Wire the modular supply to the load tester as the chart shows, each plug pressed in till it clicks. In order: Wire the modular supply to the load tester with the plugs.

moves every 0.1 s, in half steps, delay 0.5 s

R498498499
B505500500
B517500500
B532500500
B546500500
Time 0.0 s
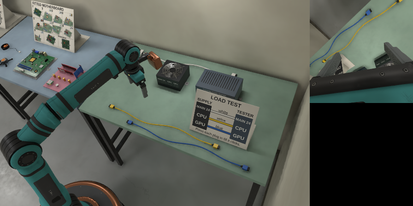C551 R446739464500600500441500581110

B554500500
B557500500
B554500500
B545500500
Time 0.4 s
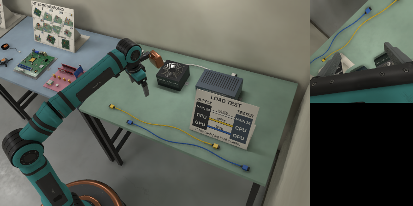C551 R451739468500600500441500581110

B532500500
B516500500
hold
hold
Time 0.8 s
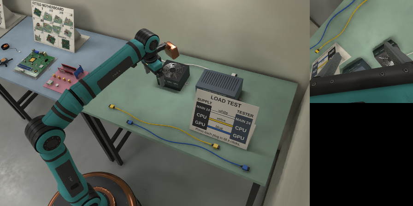C551 R470739482500600500441500581110

hold
hold
hold
hold
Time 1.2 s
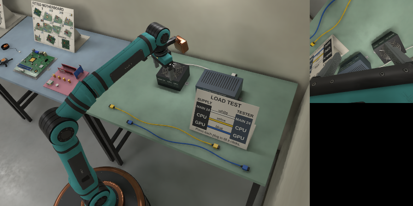C551 R477739486500600500441500581110

R518502489500504497460
R543506479498510496460
R575512468494526488460
R600514458487542481469
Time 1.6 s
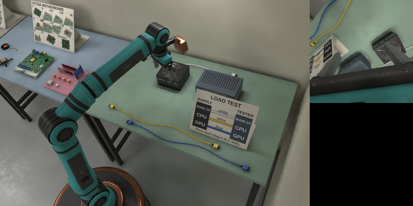C551 R477739486500600500441500581110

R618516450480556475500
R629516446476562473500
R636518444472564474500
R640518439470564477500
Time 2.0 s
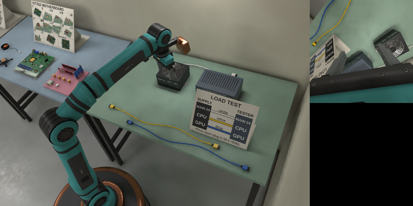C551 R482740484502600499445502584062

R641522438468564480500
R641522438466562483500
R639518443465562486500
R638510446464560489500
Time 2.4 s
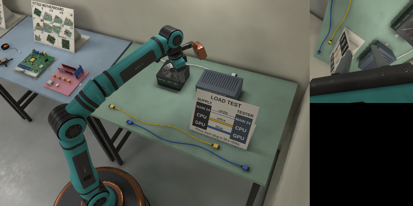C551 R502743476512598485476518595050

R625508453467556494500
R607510457472548496500
R574518461480534498500
R545522466487520499500
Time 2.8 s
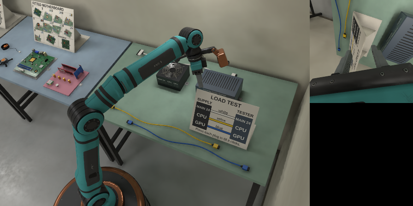C551 R525747467512592464512535593050

R520518477493510499500
hold
hold
hold
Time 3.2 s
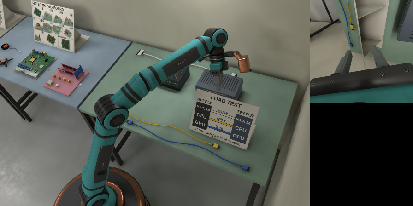C551 R544749460502585448538548579050

hold
hold
hold
R497496499
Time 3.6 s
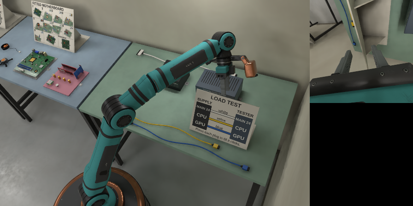C551 R547751457500584445541550576050

R496494500
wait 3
R497498499
hold
R498500496500500500494
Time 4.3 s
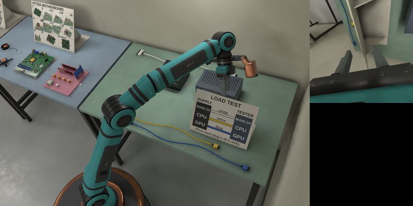C551 R546751457500584445541550576050

R497510490
R497524481
R495538471
R497544465500500500486
R497542470
R497532479
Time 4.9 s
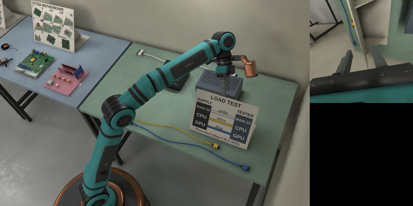C551 R546751457500584445541550576044

R498520488
hold
hold
R497498499500500500486
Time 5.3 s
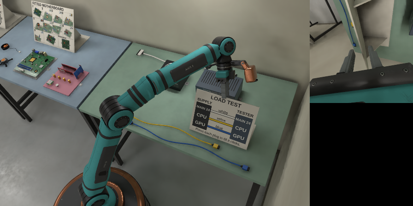C551 R546758452499584445541550576030

hold
hold
hold
R497496499500500500484
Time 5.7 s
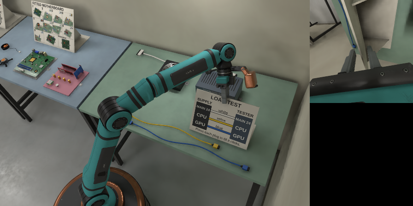C551 R546761450499584445541550576030

hold
hold
hold
hold
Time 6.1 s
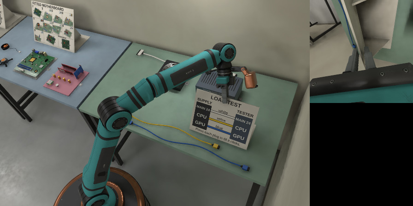C551 R546761450499584445541550576016

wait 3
R503476501499494498500
R510460501499484498500
R524452503500464500500
R539456505500448500500
R553470505500434500500
R560480506500426500500
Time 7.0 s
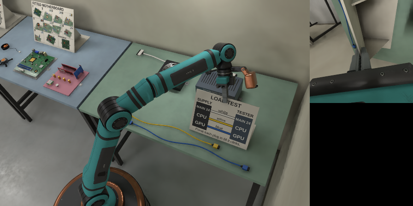C551 R546761450499584445541550576003

R565488506500422500500
R570492508500422498500
R572494508500422498500
R572498508500422498500
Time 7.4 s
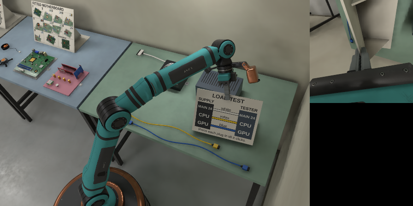C551 R551755450510584446525550583003

R572498506500422500500
R571500507500422500500
R571500507500422500500
R570504506501422498500
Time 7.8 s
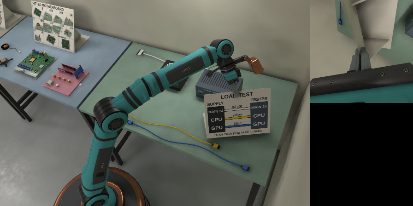C551 R562753452532584455488550586003

R565512506501428498500
R558522505501436499500
R541532504500454500500
R527534503500470500500
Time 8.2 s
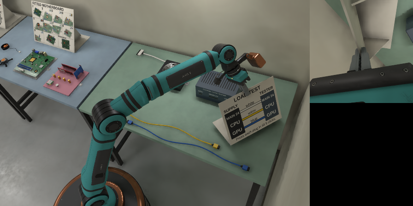C551 R574754453548584473452550572003

R511526502
hold
hold
hold
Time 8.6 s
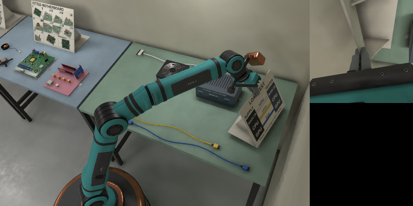C551 R584756454554584494428550549003

R497496499
hold
R497496499499500498531
hold
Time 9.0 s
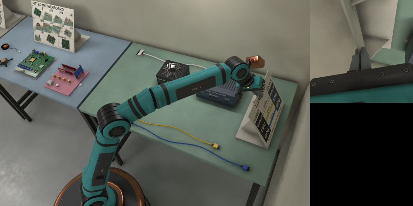C551 R587761454554584499424550542003

hold
hold
hold
hold
R485478502500500500516
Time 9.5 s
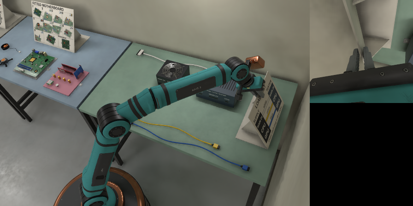C551 R587761454555584499424550542033

R470458500
R448444497503508501500
R428446489505518504500
R406470480508538507500
R390496468511556510500
R381524460515570512500
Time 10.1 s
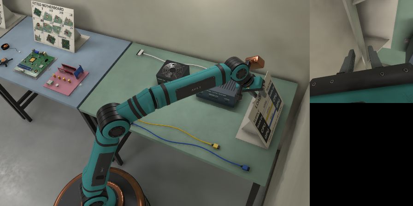C551 R586760454555584499424550542050

R382542454519576513500
R390558446521578513500
R395570442524578512492
R399578439527576510500
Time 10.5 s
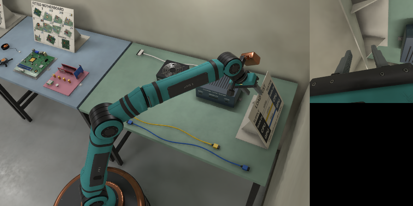C551 R575753452552585495429547552050

R401584439529574505500
R403586438529574502500
R406586436529576499500
R418584433529578498500
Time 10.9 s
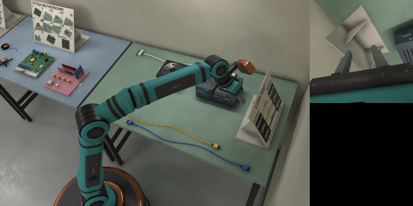C551 R557760445542589485454536582048

R431580429526576497500
R449576430522570496500
R463570438518558496500
R478562455513542496500
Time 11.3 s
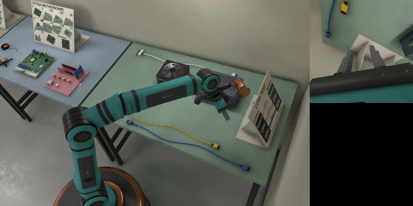C551 R541774435533593484492520598042

R486550471508526499500
R492532484504514498500
hold
hold
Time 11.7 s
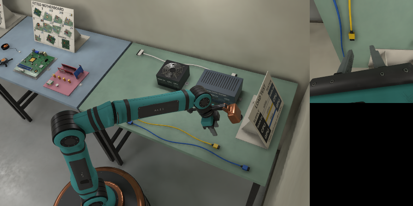C551 R531787423528595485534505594042

hold
hold
R500510500
R503524498
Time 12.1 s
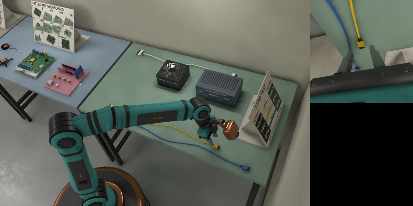C551 R529795418527595485548500588042

R505538497
R505544497
R504540498
R501532497
R499518498500502500500
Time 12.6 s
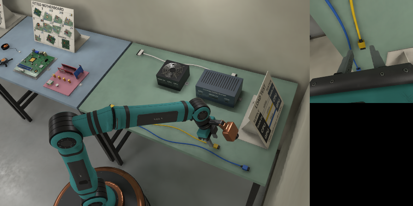C551 R529797418527595485548500588042

hold
hold
R498498501500500500486
hold
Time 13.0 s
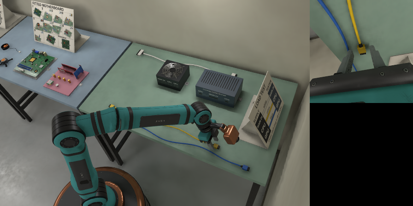C551 R530804418527595485548500588042

hold
hold
R497498499500500500472
hold
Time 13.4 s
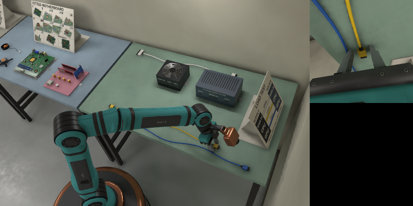C551 R530806417527595485549500587042

hold
hold
hold
hold
